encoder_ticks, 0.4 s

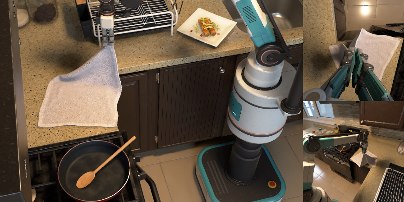R joints 17 31 105 0 88 -2, 702 -205 1191, 3 -1 -100, 26 97 0, 3. Torso joints 182. Camera 892 1272 2446, -17 -65 -74, -97 25 1
2241,2406,3242,2047,3046,2025,3,182

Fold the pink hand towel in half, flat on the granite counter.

2164,2440,3272,2051,3068,2103,2,182
